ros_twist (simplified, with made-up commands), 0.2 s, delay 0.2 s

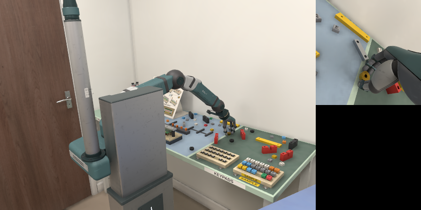R -43 -732 877, 0 0 -100, -16 -99 0, 25, tips 16 26 124, 24 66 125, 6 66 125. Base. Camera -835 486 1518, 74 -61 -30, -65 -76 -6

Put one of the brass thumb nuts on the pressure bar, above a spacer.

twist: {linear: {x: 0.000, y: 0.000, z: 0.000}, angular: {x: 0.00, y: 0.00, z: 0.00}}
gripper: {position: 0.005}
thumb: {thumb_x: -0.002, thumb_y: -0.008, thumb_z: 0.000}
index: {index_x: 0.000, index_y: -0.007, index_z: 0.000}
middle: {middle_x: 0.000, middle_y: 0.008, middle_z: 0.001}
cmd_vel: {linear: {x: 0.000, y: 0.000}, angular: {z: 0.00}}
